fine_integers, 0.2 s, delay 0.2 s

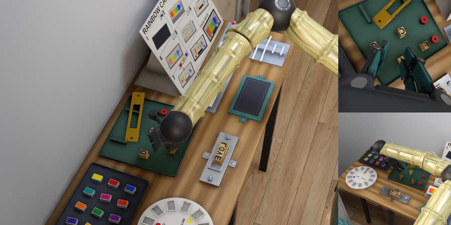R 720 146 86, 42 -29 -86, -57 -82 0, 36. Camera 130 1000 1472, 35 -53 -77, -86 -52 -3
71981,14607,8572,27537,-8612,7521,3619

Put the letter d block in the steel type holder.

75847,15942,7371,22864,-15691,6216,3619
